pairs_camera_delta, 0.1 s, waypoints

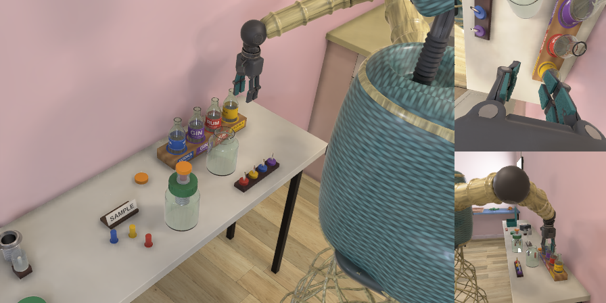R 65 -209 1834, -9 76 64, -73 -49 47, 48. Base. Camera 1197, 8 -77 -63

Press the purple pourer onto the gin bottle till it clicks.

position x=+35 y=+63 z=-20 rotation rx=-0.4 ry=+0.2 rz=-0.1 grip=-1 | base forward=+0 left=+0 turn_left=+0.0
